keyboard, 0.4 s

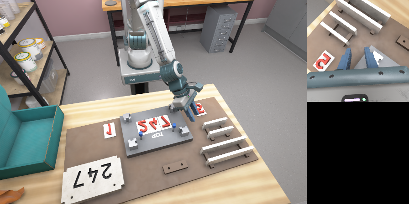R 177 569 418, 49 81 -31, -54 0 -84, 30. Base. Camera 702, 0 76 66, 100 0 0

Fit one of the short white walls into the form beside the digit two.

> d30 f1 w4 i1 q15 j1
